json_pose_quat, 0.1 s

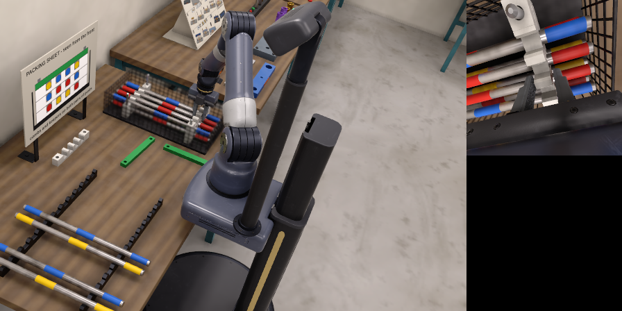R 327 -355 894, 0 0 -100, -100 -2 0, 31. Base. Camera -186 1260 2137, 16 -75 -64, -91 -36 21
{"arm": {"position": [0.327, -0.355, 0.894], "rotation": [0.002, -0.715, 0.699, 0.000], "gripper": 0.031}, "base": [0.000, 0.000, 0.000]}

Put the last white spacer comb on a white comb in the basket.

{"arm": {"position": [0.332, -0.348, 0.919], "rotation": [0.002, -0.715, 0.699, -0.001]}}
